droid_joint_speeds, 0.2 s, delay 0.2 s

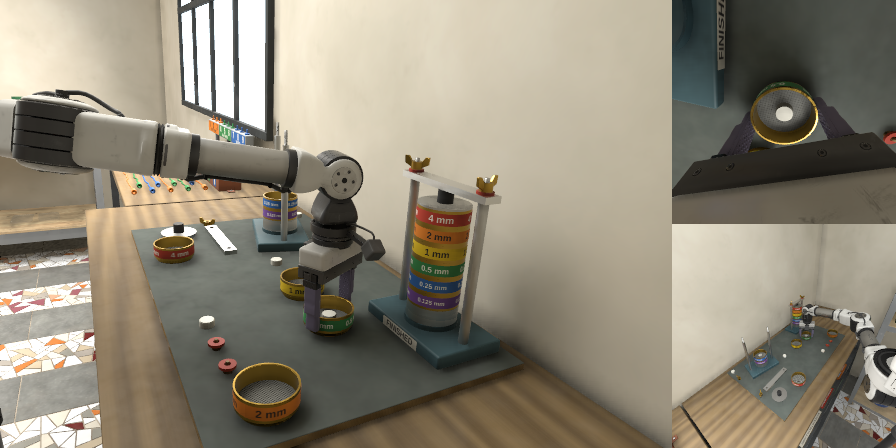R joints 52 94 -102 62 -81 81 -126, 846 -248 897, 0 0 -100, -71 -70 0, 79. Torso joints 674. Base. Camera 698 -916 1264, 21 93 -30, 98 -20 5

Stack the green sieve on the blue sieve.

[0.11, 0.18, 0.09, 0.28, 0.08, 0.11, 0.16, 0.37, 0.000, 0.000, 0.000, 0.00]
